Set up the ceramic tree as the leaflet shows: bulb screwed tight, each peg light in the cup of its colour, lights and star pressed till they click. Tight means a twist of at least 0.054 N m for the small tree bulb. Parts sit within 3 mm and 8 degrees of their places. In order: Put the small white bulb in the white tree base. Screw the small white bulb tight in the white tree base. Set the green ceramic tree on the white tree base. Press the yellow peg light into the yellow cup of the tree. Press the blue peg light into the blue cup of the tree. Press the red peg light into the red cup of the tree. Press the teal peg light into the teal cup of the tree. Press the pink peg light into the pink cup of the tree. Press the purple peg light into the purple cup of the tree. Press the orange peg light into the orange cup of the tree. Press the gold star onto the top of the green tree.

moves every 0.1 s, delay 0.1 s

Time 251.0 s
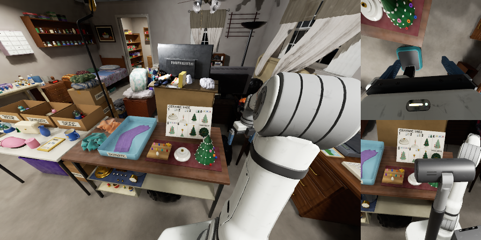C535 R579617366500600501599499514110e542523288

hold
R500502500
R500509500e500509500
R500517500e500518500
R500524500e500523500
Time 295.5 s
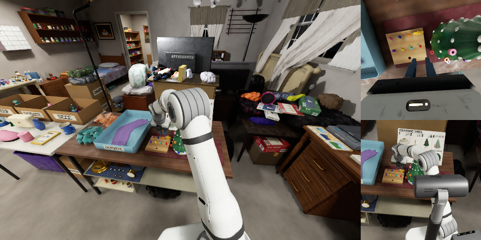C535 R468639407505597522598499479023e504540320

R465538523507485500500
R470537521506487500500
R477535517505489500500
R486528511504492501500
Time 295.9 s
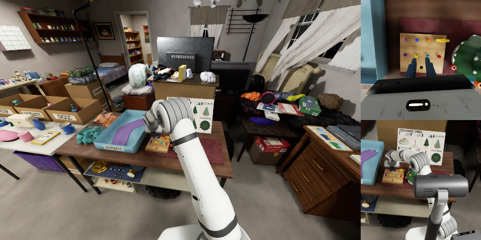C535 R454655416501595531600499499023e495551329

R493519506503495501500
R497510502
R499504500
hold
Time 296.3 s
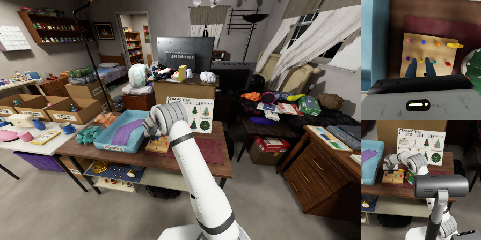C535 R451663419498594534600500505023e491556333

R501499500
hold
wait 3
R500505500
R500510501
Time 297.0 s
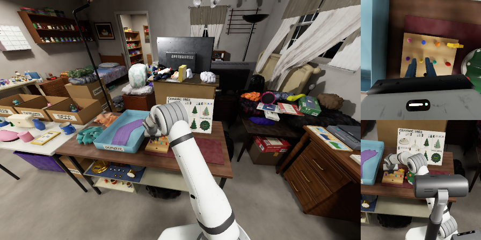C535 R451663419498594534600500505023e491556333

R500513501
R500512501
R500510500
R500507500
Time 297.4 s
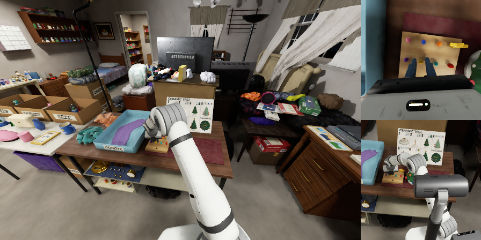C535 R451668419498594534600500505023e490559335

R500504499
hold
hold
R500499500500500500477
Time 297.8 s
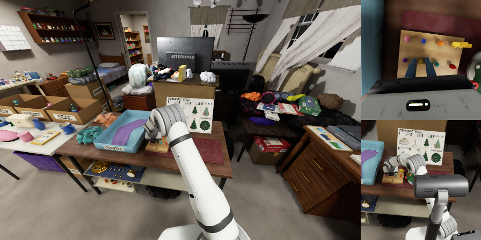C535 R451670419498594534600500505023e490559335

hold
hold
R500500500
hold
hold
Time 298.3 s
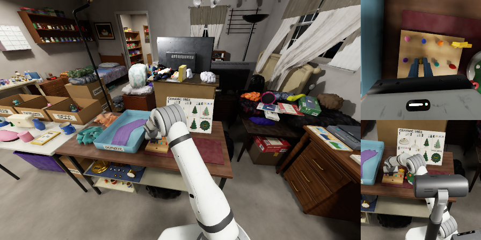C535 R451670419498594534600500505012e490559335

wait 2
R501487499500499500500
R502475495500497500500
R507469481500494500500
R512472466500492500500
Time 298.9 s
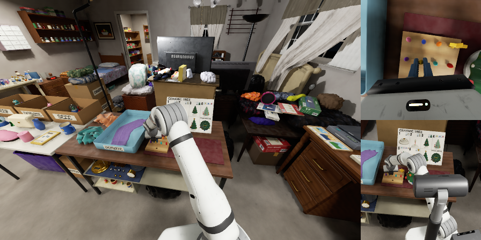C535 R451665418497594534600500507012e491556333

R515479454500491500500
R518488449500490500500
R522494448499490500500
R526495450499491500500
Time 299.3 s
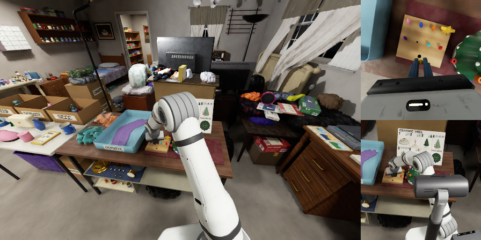C535 R457656401493594534598500520012e498542320

R532495454499491500500
R538496458499490499500
R544496465499490499500
R548496471500490500500
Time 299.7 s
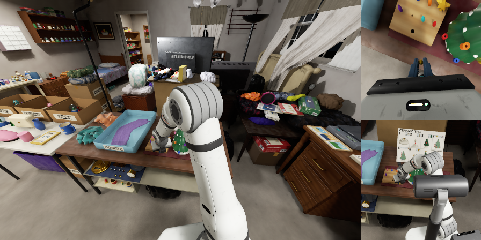C535 R470654381488594533594500534012e508531307

R552496480500490500500
R554495490499490500500
R552495505499489500500
R549496519500489500500
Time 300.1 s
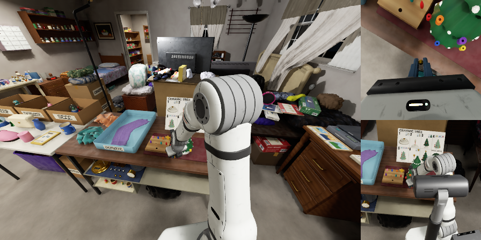C535 R492652372483594530588500547012e520526299

R544497533500489499500
R538498540500490499500
R529504539500491499500
R521509534500493500500
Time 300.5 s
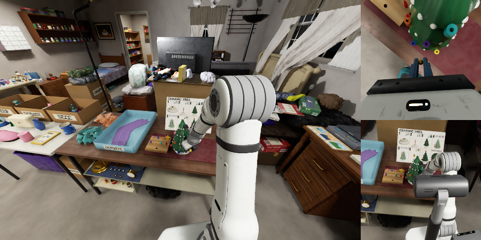C535 R511651384479594527580501560012e528528305

R512511522501495500500
R504510511
R500506504
hold
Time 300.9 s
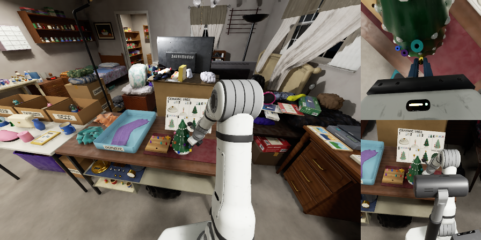C535 R517655394477594526575500566012e531532315

hold
hold
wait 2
R500500500
hold
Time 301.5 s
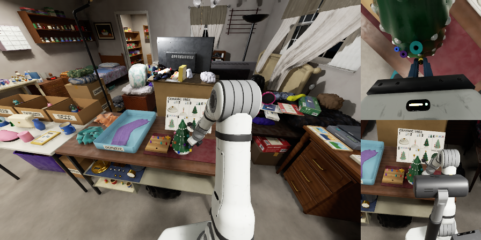C535 R517656394477594526575500566012e531533316

hold
hold
hold
R500500501
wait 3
R500504500
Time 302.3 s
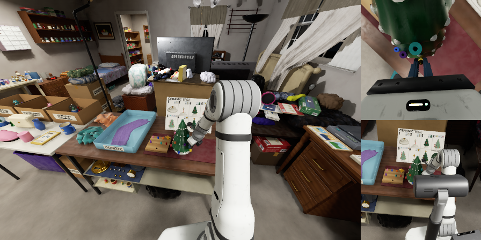C535 R517656394477594526575500566012e531533316

R499507500
R499507500
R500505500
R501505500
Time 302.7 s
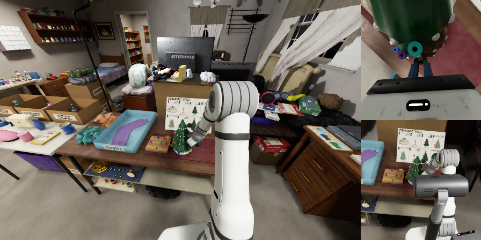C535 R516658394477594526575500566012e530534318

R500505500
R500503500
hold
hold
R500504500
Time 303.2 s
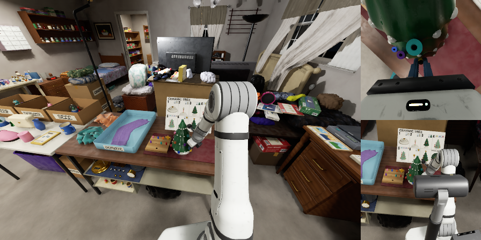C535 R516659395477594526575500566012e530534319

R500506500
R500507500
R500507500
hold
